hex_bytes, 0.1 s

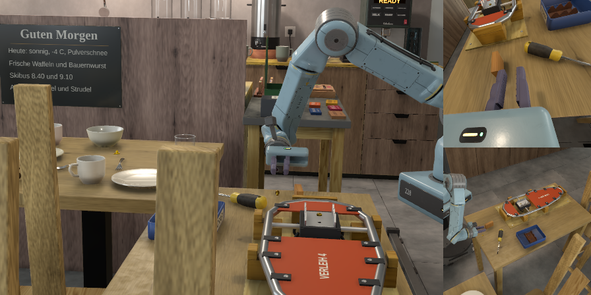R 140 386 1531, -11 26 -96, -99 0 11, 18. Base. Camera 445, 0 21 98, 100 -2 0

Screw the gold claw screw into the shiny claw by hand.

76381C7DC800800800C04800800800
